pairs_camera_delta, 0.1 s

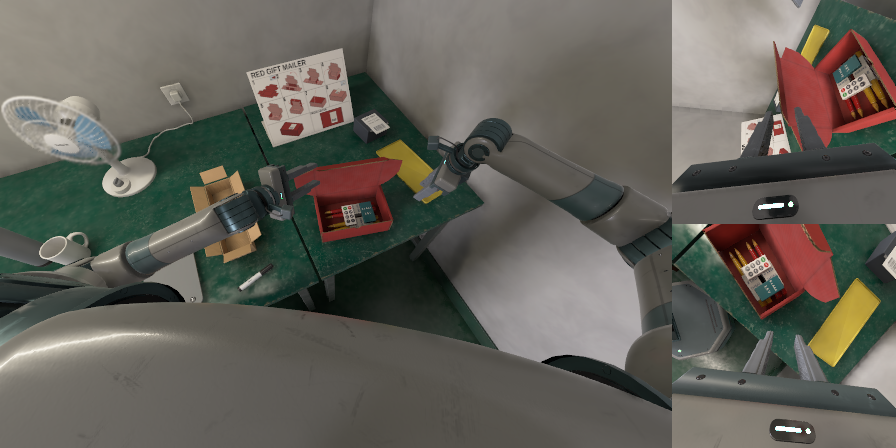R 264 -104 745, -18 26 95, 49 -82 31, 40. L -65 -142 698, 56 -46 69, 11 87 49, 40. Base. Camera 830, 0 -47 -88

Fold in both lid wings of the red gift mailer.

R: position x=-3 y=-41 z=-3 rotation rx=-0.8 ry=-7.1 rz=-12.3 | L: position x=-29 y=+0 z=-2 rotation rx=-18.3 ry=-2.8 rz=-1.3 | base forward=+0 left=+0 turn_left=+0.0
